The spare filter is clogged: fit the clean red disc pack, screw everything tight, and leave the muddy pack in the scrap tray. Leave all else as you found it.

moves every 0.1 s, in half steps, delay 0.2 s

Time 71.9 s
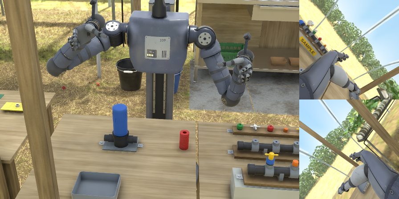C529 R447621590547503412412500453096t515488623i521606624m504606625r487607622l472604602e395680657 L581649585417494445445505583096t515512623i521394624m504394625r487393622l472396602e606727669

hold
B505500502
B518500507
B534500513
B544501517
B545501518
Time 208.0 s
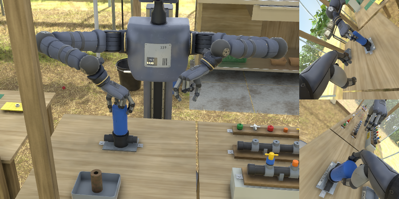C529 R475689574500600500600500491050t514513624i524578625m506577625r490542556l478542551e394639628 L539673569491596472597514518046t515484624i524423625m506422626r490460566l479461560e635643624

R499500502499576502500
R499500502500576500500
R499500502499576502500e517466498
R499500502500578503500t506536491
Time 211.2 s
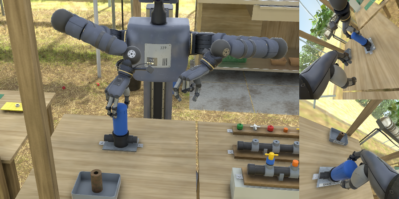C529 R475690574500600500453500412068t514505624i524588625m506588625r490541566l478540559e417614620 L539673569491596472597514518046t515484624i524423625m506422626r490460566l479461560e635643624

R500500500498400499500e422546553
R498500499500410497500
R498498499501418498500
R500500497501422498500
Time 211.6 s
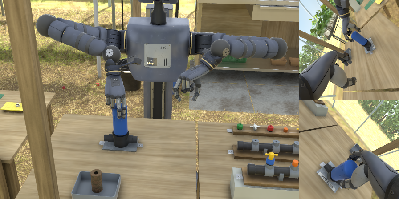C529 R475690574499600499528500404068t514505624i524588625m506588625r490540566l479539559e398622631 L539673569492596472597514518046t515484624i524423625m506422626r490460566l479461560e635643624

R500500497500424500500
R498500499498424499500
R500500500500422500500
R500502500500420500500
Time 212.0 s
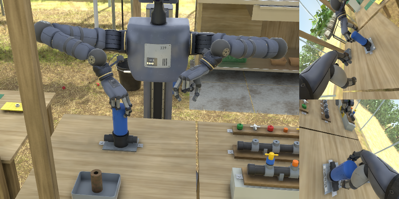C529 R474689574500600500576500435068t514505624i524588625m506588625r490540566l479539559e391631635 L539672569492596472597514518046t515484624i524423625m506422626r490460566l479461560e635643624

R500502500500416500500
R500500500500404500500e534528448
R500500500500394500500
R503500500500390500500e562518431
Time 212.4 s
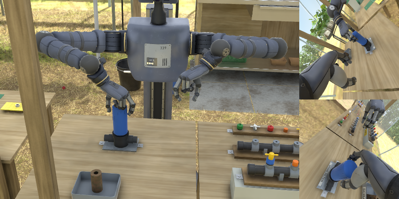C529 R474690574500600500600500491068t514505624i524588625m506588625r490540566l479539559e393640629 L539672569492596472597514518046t515484624i524423625m506422626r490460566l479461560e635643624

R503500500500390500500
R501500498500392500500e582500435
R500502500500398500500
R500500500499412502500
